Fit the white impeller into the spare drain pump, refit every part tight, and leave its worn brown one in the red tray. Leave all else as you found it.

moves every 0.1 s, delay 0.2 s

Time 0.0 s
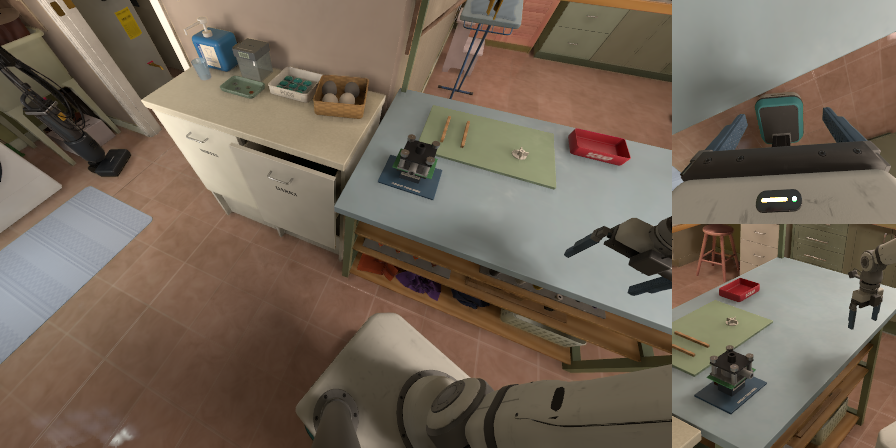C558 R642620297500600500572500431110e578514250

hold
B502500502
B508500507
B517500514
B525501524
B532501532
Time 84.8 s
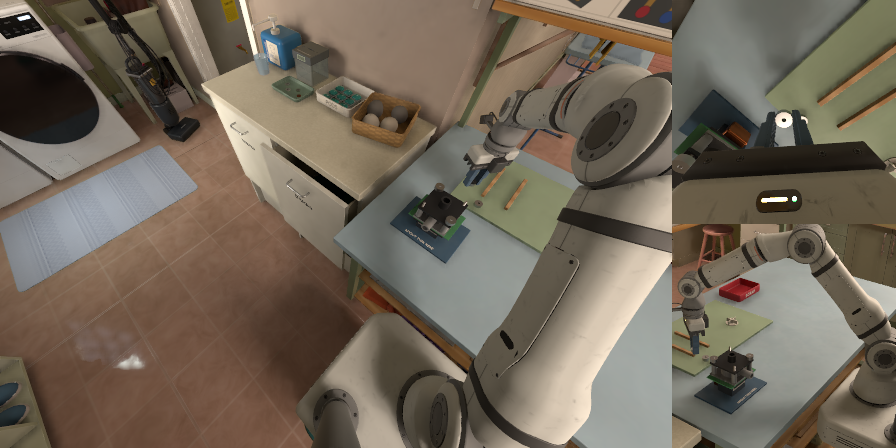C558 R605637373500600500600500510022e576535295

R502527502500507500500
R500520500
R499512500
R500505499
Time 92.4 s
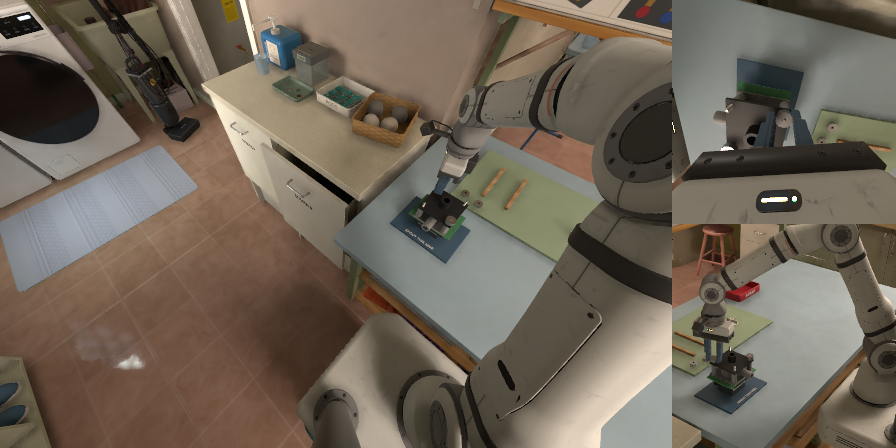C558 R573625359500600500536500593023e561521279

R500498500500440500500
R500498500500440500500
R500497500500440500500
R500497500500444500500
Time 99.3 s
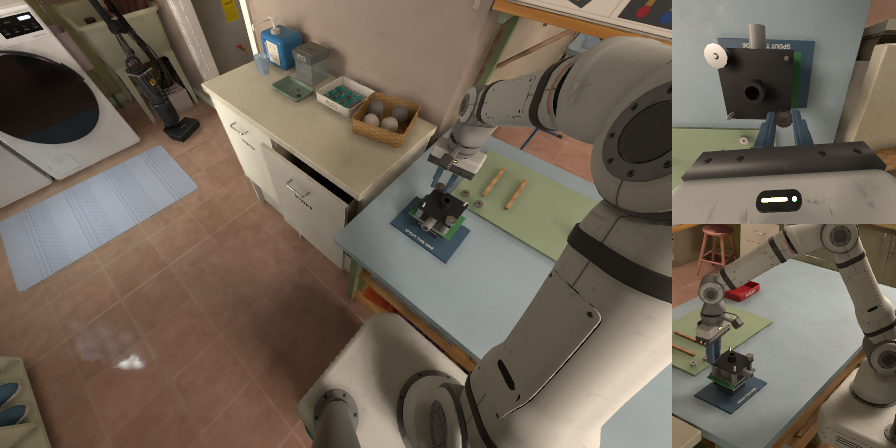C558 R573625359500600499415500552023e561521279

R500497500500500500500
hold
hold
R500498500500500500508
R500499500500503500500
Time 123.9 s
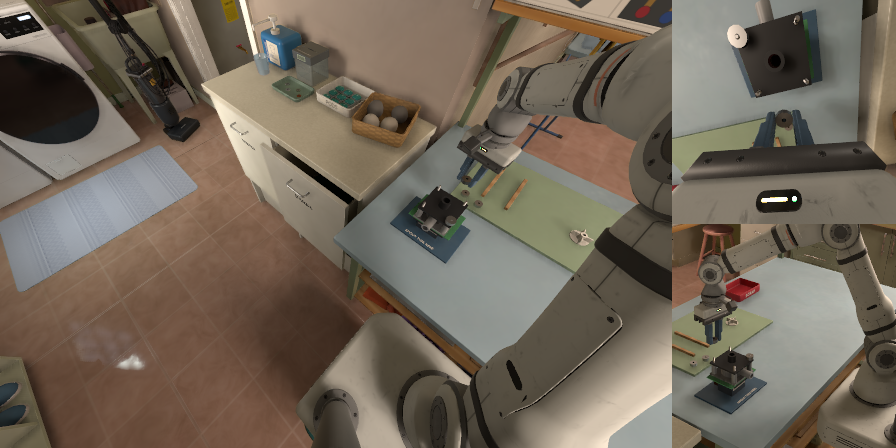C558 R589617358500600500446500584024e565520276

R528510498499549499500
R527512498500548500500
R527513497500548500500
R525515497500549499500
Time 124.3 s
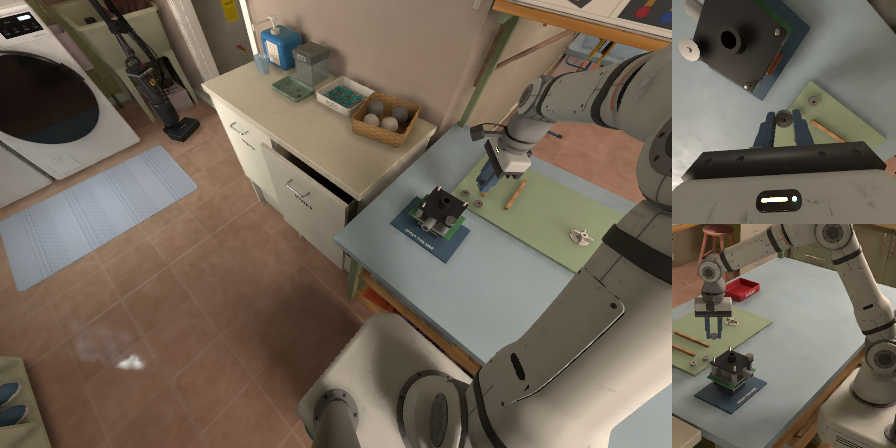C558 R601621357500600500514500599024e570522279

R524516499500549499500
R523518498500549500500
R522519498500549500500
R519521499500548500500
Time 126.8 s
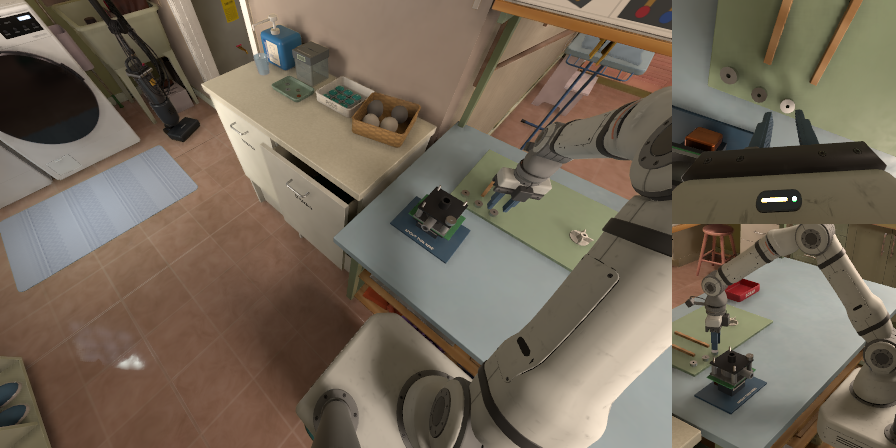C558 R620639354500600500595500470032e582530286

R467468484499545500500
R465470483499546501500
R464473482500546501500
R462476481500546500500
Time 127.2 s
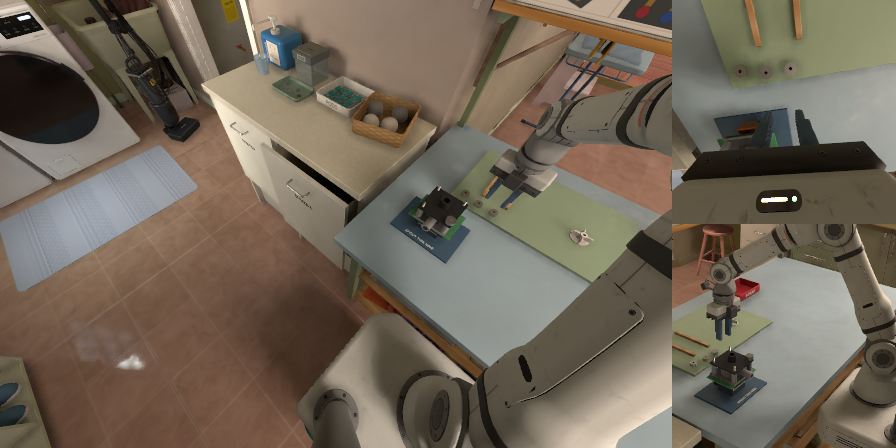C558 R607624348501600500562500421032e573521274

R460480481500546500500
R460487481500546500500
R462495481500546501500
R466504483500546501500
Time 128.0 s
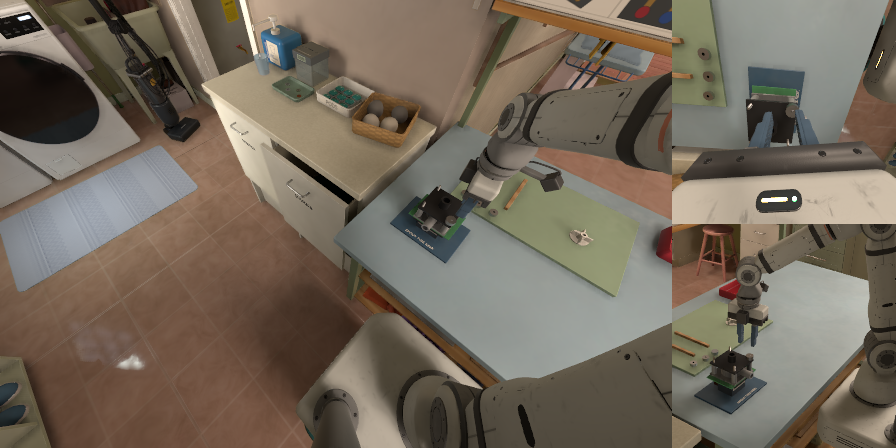C558 R577615333500600500438500422032e558512254

R499505500500511500500
hold
R500500500
hold
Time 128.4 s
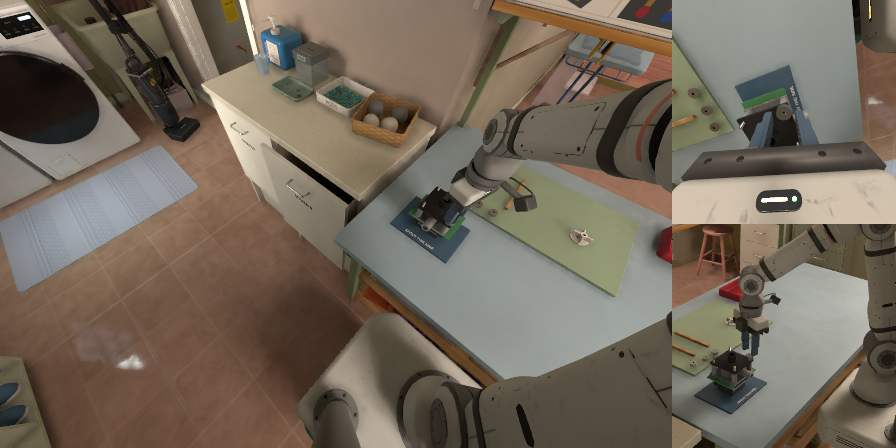C558 R574620332500600500414500448032e558512255

hold
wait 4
R500501500500514500500
R500503500500529500500
R500504500500535500500
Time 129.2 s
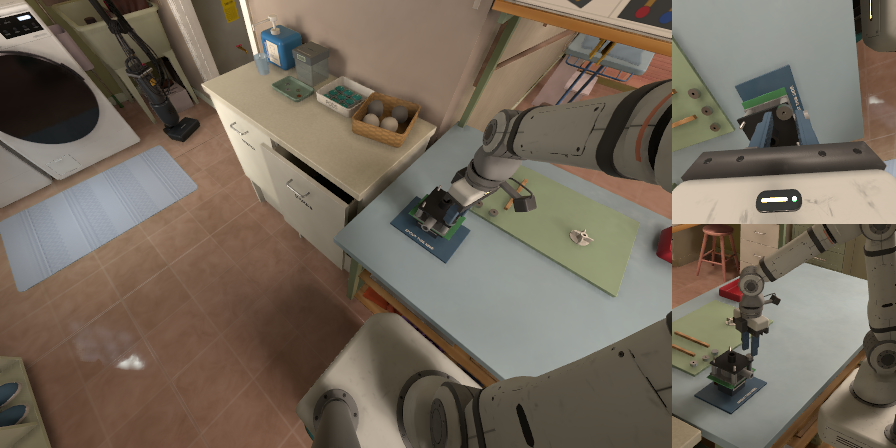C558 R574620332500600500414500450032e558512255

R500504500500533500500
R500506499500521500500
R500508499500508500500
R500508500
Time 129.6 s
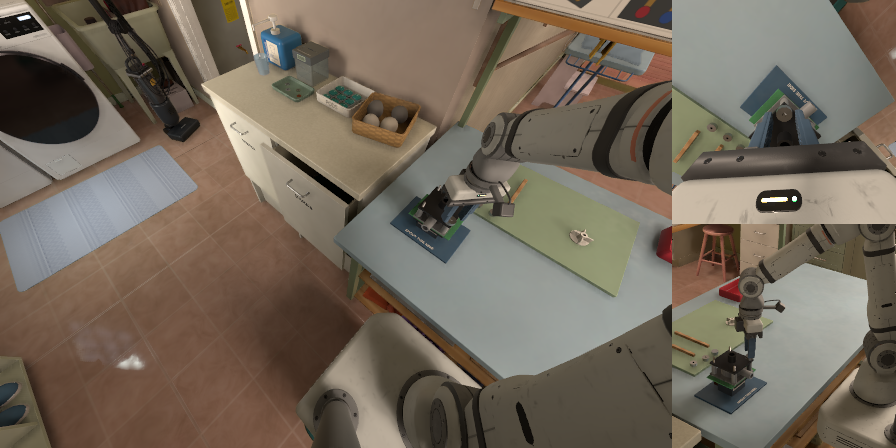C558 R574621332500600500400500495032e558512256

R500508500500500500485
R500505500
R500503500
hold
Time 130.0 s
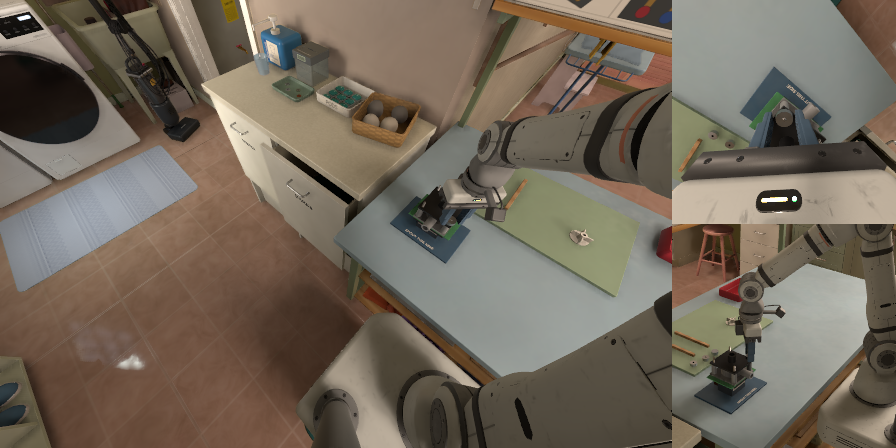C558 R574625332500600500400500498026e559513258

hold
hold
R500501500500500500504
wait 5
R500503500500499500500
R500504500500494500500
R500504500500476500500
R500505500500456500500
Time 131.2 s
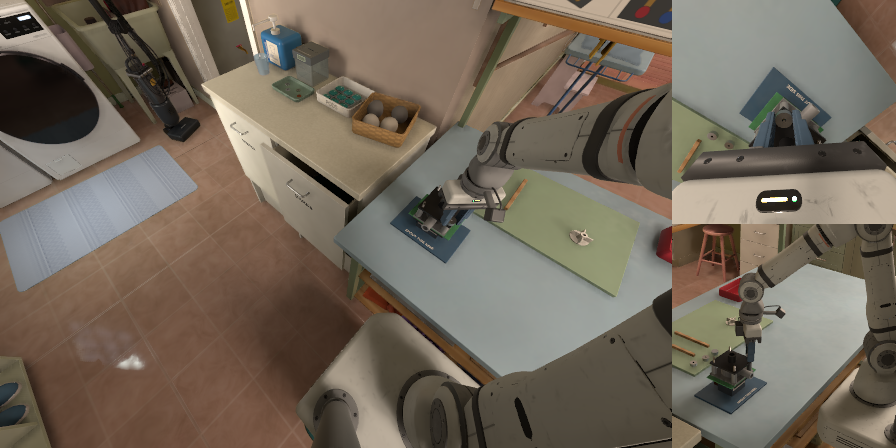C558 R574625332500600500400500497024e559513258

R500505500500446500500
R500504500500447500500
R500502500500458500500
R500500500500468501500
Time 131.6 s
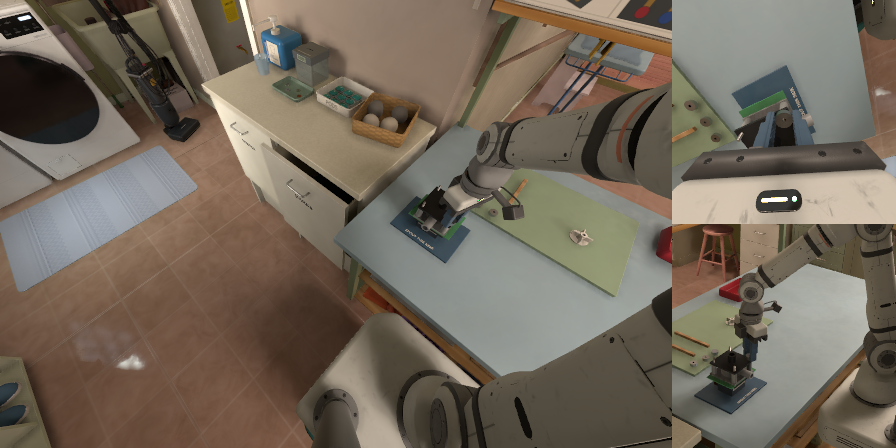C558 R574625332500600500415500448024e559513258

R500500500500462501500
R499500500500449501500
R499500500500441501500
R499500500500440501500
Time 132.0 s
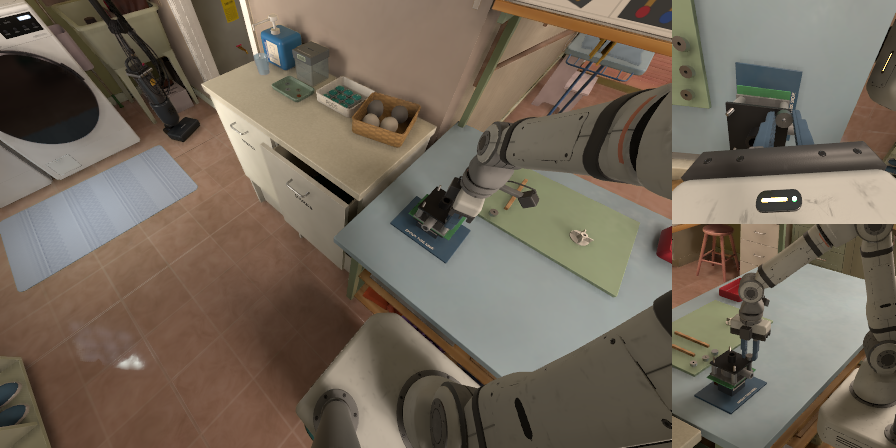C558 R574625332500600500449500414024e559513258

R499500500500440501500
R499500500500440501500
R499500499500439501500
R499500499500439501500
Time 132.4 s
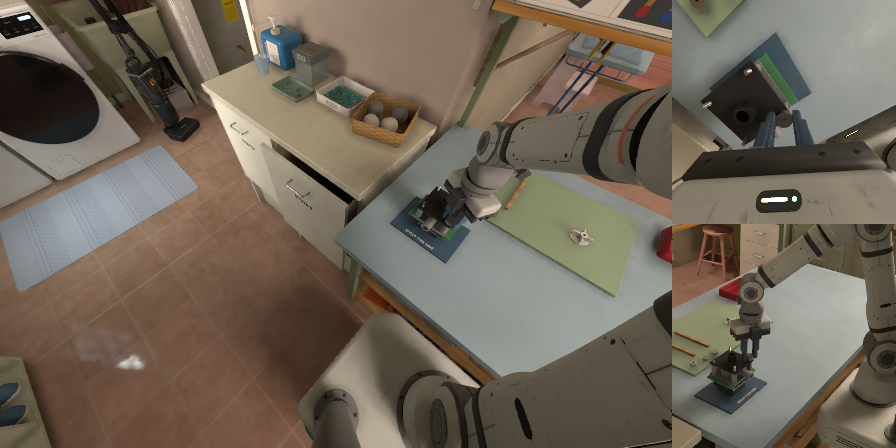C558 R574625332501600500540500408024e558513258

R500499499499440501500
R500499499499440501500
R500499499500440500500
R500499499500439500500
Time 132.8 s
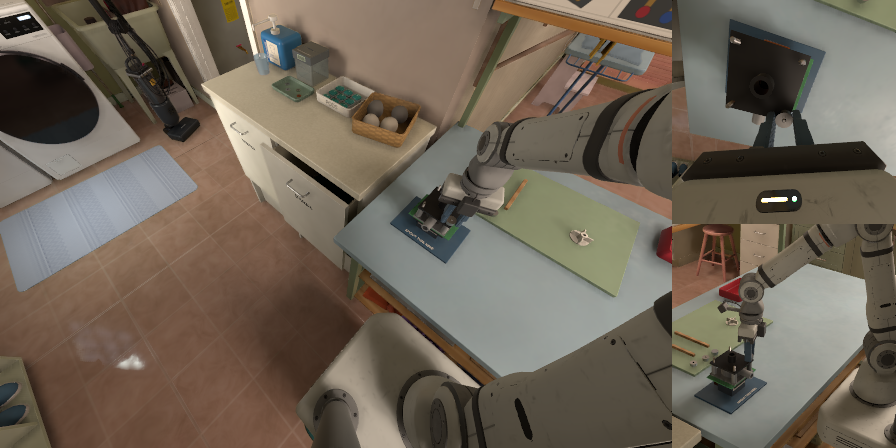C558 R574625332500600500596500472024e559513258

R500499499500439500500
R500499499500440501500
R501498499500440500500
R501498499500440500500
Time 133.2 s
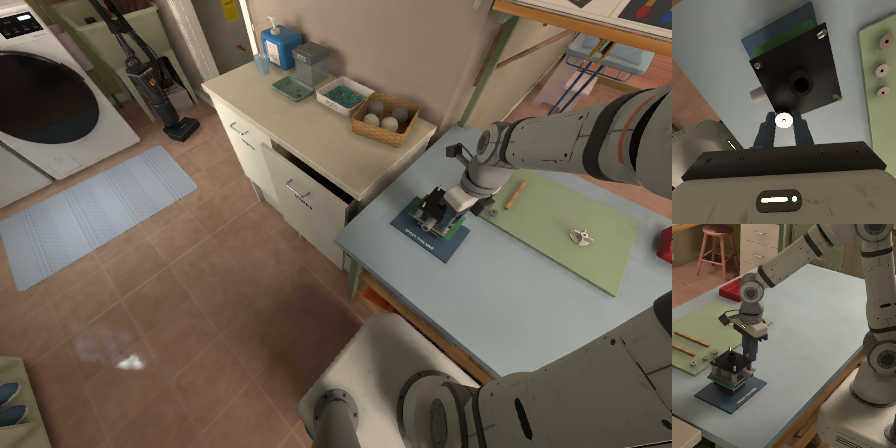C558 R574625332500600500583500556024e559513258

R501498499499440500500
R501498499499439500500
R501498500500439500500
R501497500500440500500
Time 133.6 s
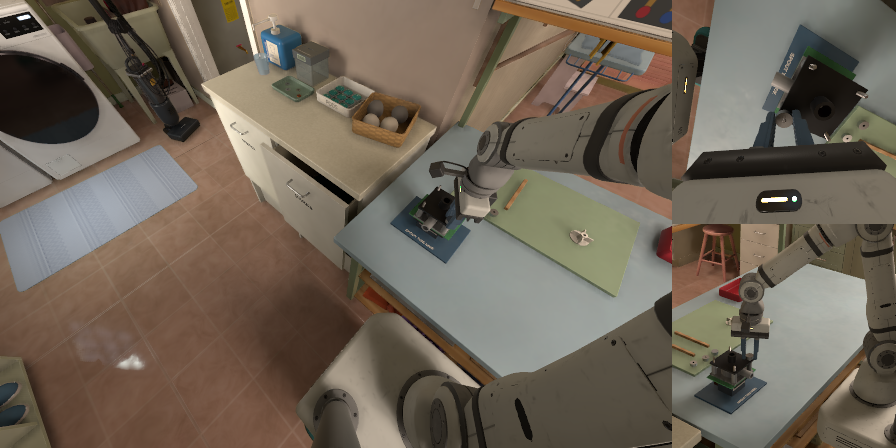C558 R574625332500600500510500599024e559513257

R501497500500440500500
R501497500500444500500
R501497500500464500500
R501497500500486500500
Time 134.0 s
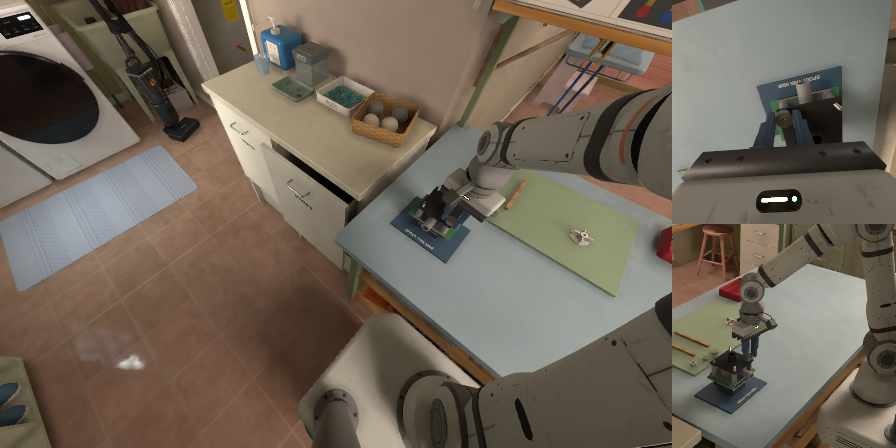C558 R574625332500600500430500571024e558513257

hold
hold
R500498500500500500510
R500499500500503500507
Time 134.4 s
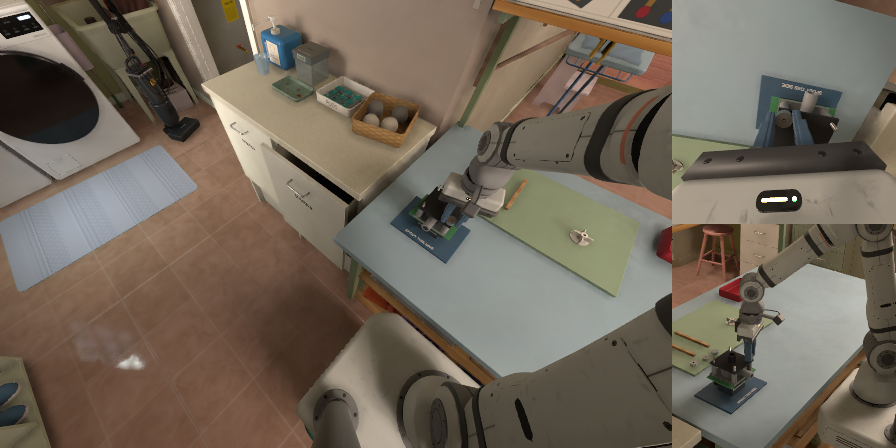C558 R574625332500600500411500545024e559513257

R500500500500524500500
R500500500499547500500
R500500500499559500500
R500500500500561500500
R500500500500561499500
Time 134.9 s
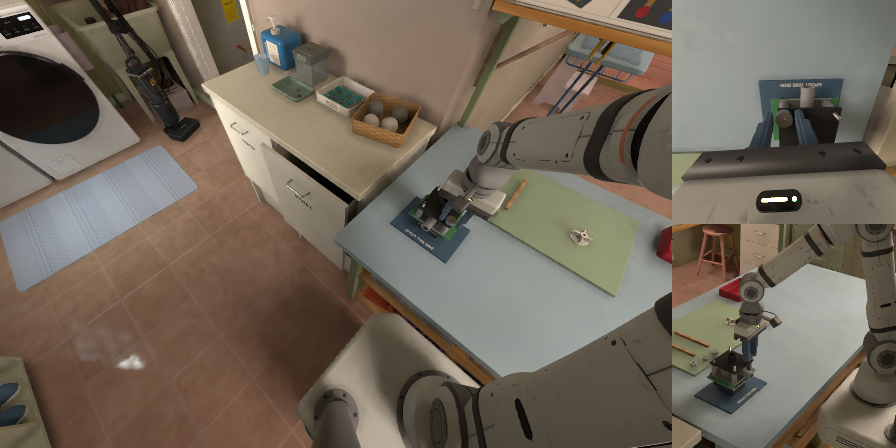C558 R574625332500600500430500572031e559513258

R500500500500561499500
R500500500500561500500
R500500500500561500500
R500500500500561500500
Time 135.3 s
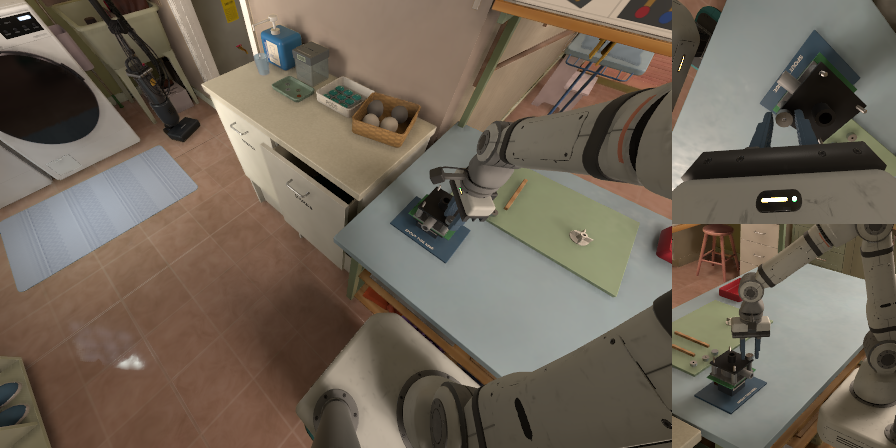C558 R574625332500600500512500599031e559513258

R500500500500561500500
R500500500500561500500
R500499500500561500500
R500500500500561500500
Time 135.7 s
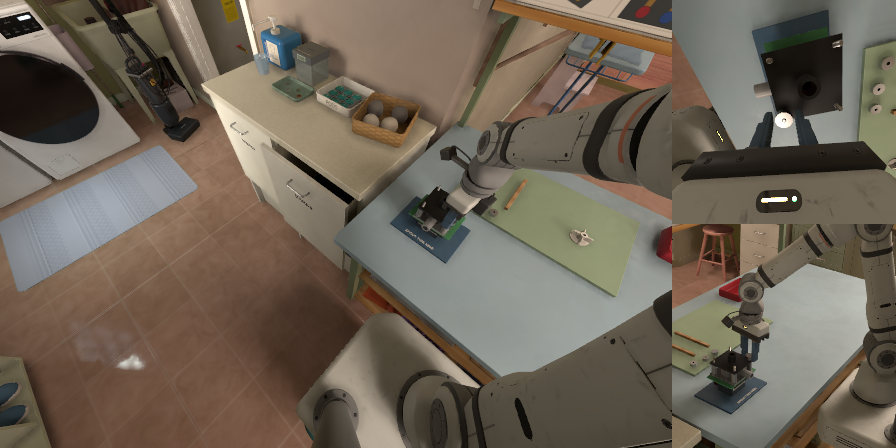C558 R574625332500600500584500554031e559513258

R500500500500561500500
R500500499500561500500
R500500500500561500500
R500500500500561500500
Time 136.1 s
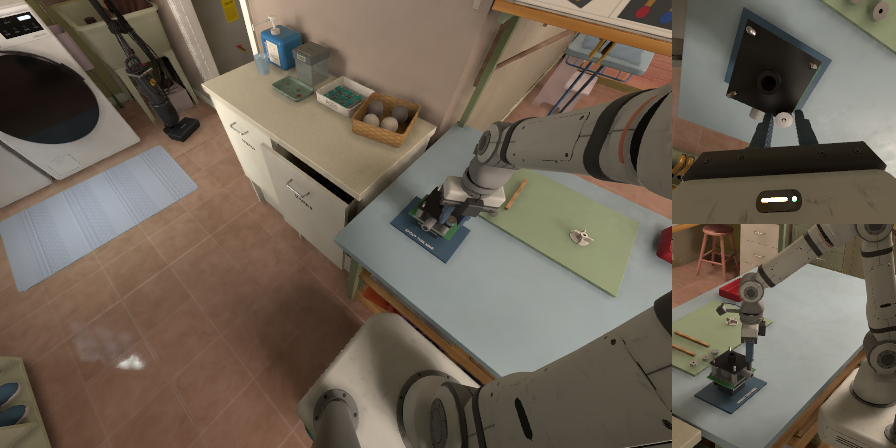C558 R574625332500600500595500469031e559513258

R500499500500561500500
R500499500500561500500
R500500500500561500500
R500500500500561500500
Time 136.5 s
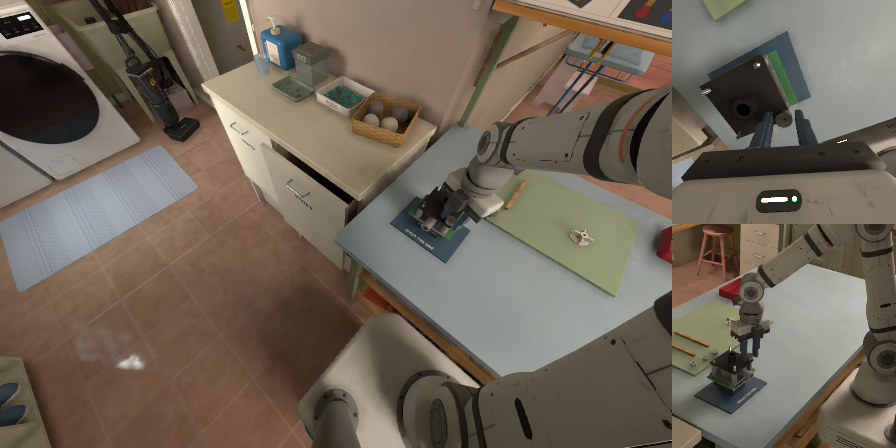C558 R574625332500600500536500407031e558513258

R500500500500561500500
R500500500500561500500
R500500500500561500500
R500500500500561500500
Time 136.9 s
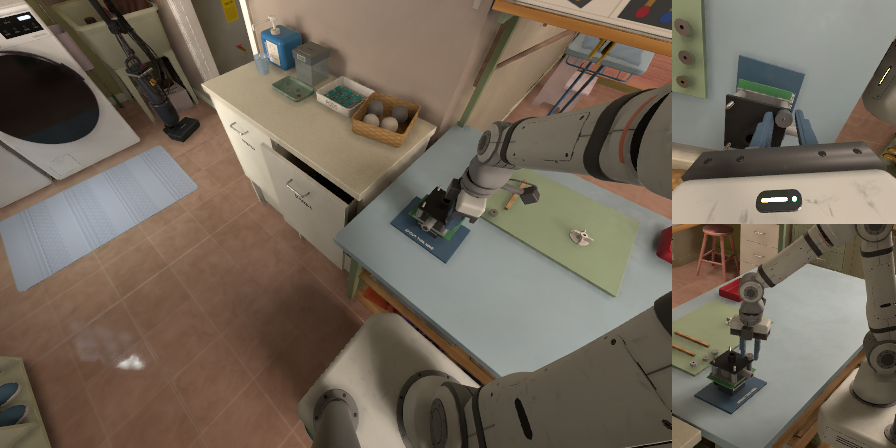C558 R574625332500600500450500413031e559513258

R500499500500557500489
R500499500500536500500
hold
hold
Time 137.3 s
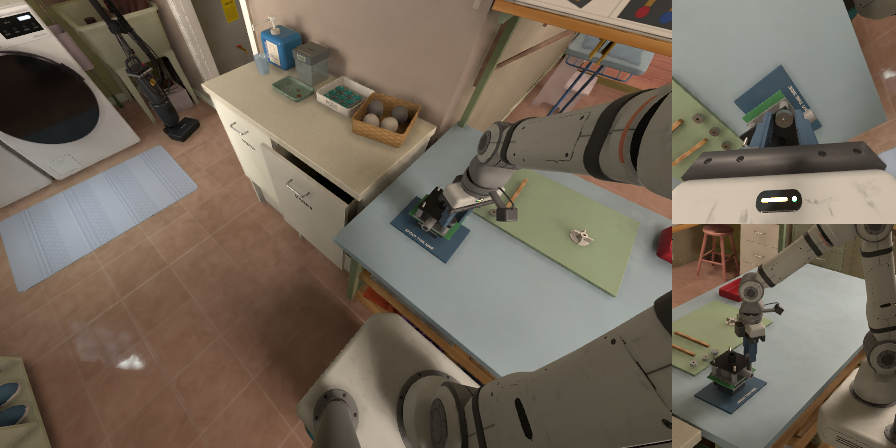C558 R574625332500600500402500482031e559513258

R500500500500496499500
R500500500500475500500
R500500500500453500500
R500500500500442500500
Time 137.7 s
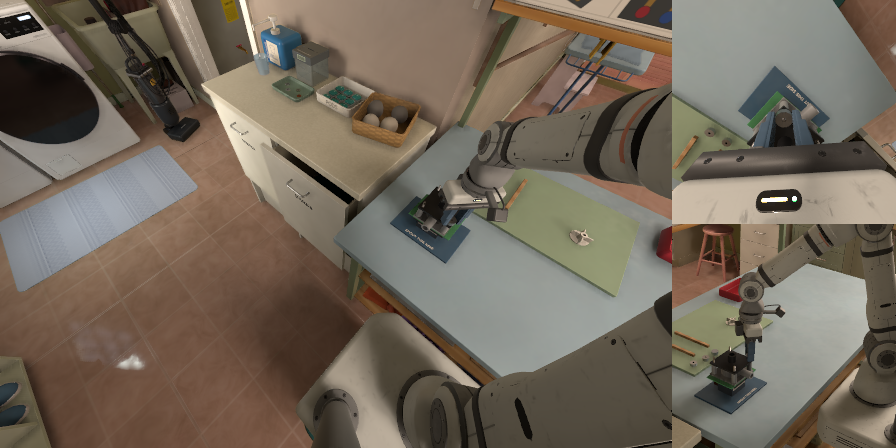C558 R574625332500600500400500493023e559513258

R500500500500440500500
R500500500500439500500
R500500500500439500500
R500500500500439500500
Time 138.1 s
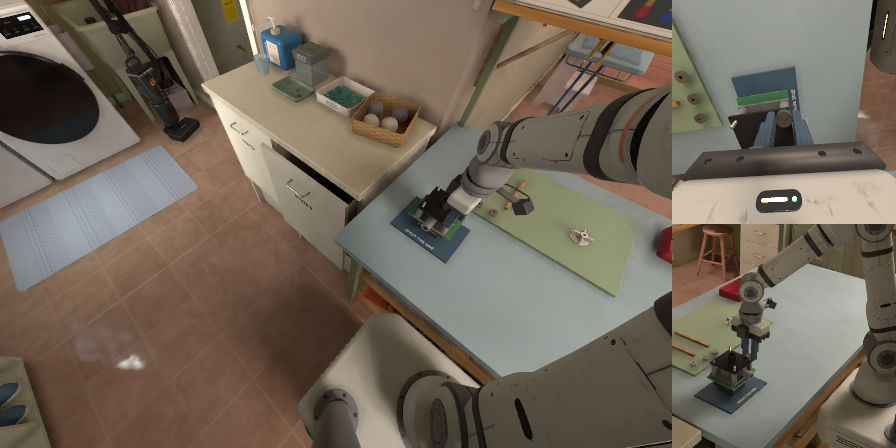C558 R574625332500600500433500425023e559513258

R500500500500439500500
R500500500500439500500
R500500500500439500500
R500500500500439501500
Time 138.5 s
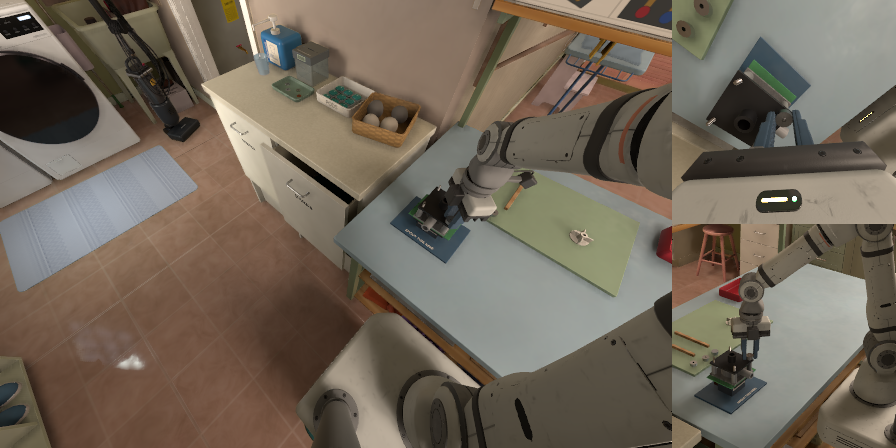C558 R574625332500600500505500400023e558513258

R500500500500439501500
R500500500500439500500
R500500500500439500500
R500499500500439500500
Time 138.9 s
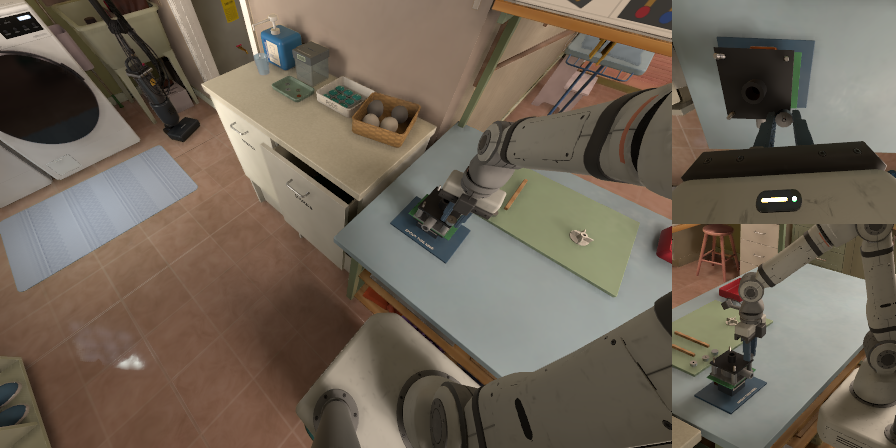C558 R574625332500600500587500450023e559513258

R500499500500439500500
R500499500500440500500
R500499500500440500500
R500499500500439500500
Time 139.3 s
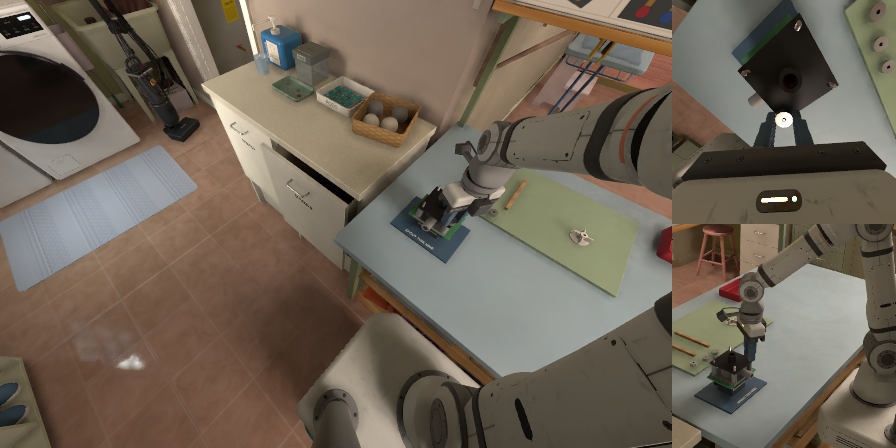C558 R574625332500600500594500535023e558513257

R500499500500439500500
R500498500500439500500
R500498500500439500500
R500498500500439500500
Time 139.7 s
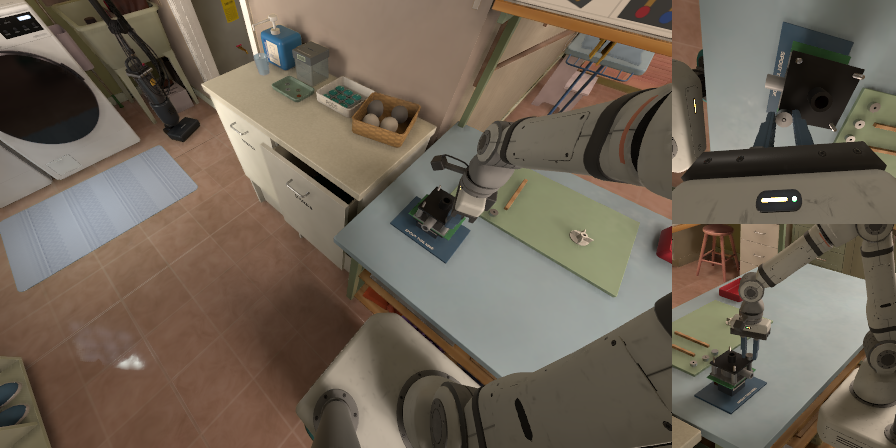C558 R574625332500600500532500595023e558513257

R500498500499439500500
R500498500499439500500
R500497500500443500500
R500497500500464500500
